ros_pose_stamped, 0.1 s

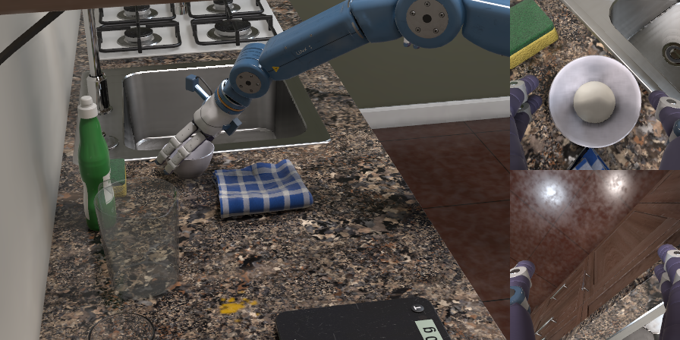R 660 -225 135, 0 0 -100, 0 100 0, 126, tips 0 -75 146, 12 74 147, -12 74 147. L 833 379 51, 64 4 -77, 5 -100 0, 117, tips 0 68 145, 12 -67 146, -12 -66 146. Camera -115 1414 733, 54 -70 -46, -80 -60 -3
right_pose: {position: {x: 0.6603, y: -0.2246, z: 0.1354}, orientation: {x: -0.001, y: -1.000, z: 0.001, w: 0.001}}
right_gripper: {position: 0.1261}
right_thumb: {thumb_x: 0.0000, thumb_y: -0.0749, thumb_z: 0.1456}
right_index: {index_x: 0.0115, index_y: 0.0736, index_z: 0.1467}
right_middle: {middle_x: -0.0115, middle_y: 0.0736, middle_z: 0.1467}
left_pose: {position: {x: 0.8333, y: 0.3785, z: 0.0514}, orientation: {x: -0.940, y: -0.025, z: -0.339, w: 0.010}}
left_gripper: {position: 0.1168}
left_thumb: {thumb_x: 0.0000, thumb_y: 0.0675, thumb_z: 0.1454}
left_index: {index_x: 0.0115, index_y: -0.0666, index_z: 0.1464}
left_middle: {middle_x: -0.0115, middle_y: -0.0661, middle_z: 0.1464}

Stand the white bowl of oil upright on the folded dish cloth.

right_pose: {position: {x: 0.6605, y: -0.2246, z: 0.1355}, orientation: {x: -0.001, y: -1.000, z: 0.001, w: 0.000}}
left_pose: {position: {x: 0.8347, y: 0.3787, z: 0.0408}, orientation: {x: -0.940, y: -0.024, z: -0.341, w: 0.009}}
left_thumb: {thumb_x: 0.0000, thumb_y: 0.0679, thumb_z: 0.1452}
left_index: {index_x: 0.0115, index_y: -0.0672, index_z: 0.1460}
left_middle: {middle_x: -0.0115, middle_y: -0.0662, middle_z: 0.1462}
